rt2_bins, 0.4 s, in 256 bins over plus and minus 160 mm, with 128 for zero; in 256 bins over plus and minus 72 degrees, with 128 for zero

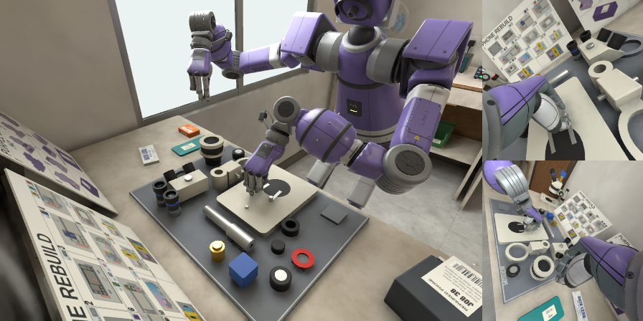R 446 -310 218, 0 0 -100, 76 65 0, 4, tips 15 37 125, 24 56 125, 6 57 125, -10 40 66. L 507 -26 42, -1 0 -100, -100 -6 1, 12, tips 15 -28 124, 15 -66 126, 6 -43 71, -10 -40 64. Base. Camera 932 361 514, -58 -60 -55, -72 69 -1

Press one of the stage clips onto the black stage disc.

0 128 128 128 128 128 128 243 128 128 128 128 128 128 128 128 128 128 128 128 128 128 130 128 128 128 223 128 128 128 128 128 128 128 128 129 128 128 129 128 128 128
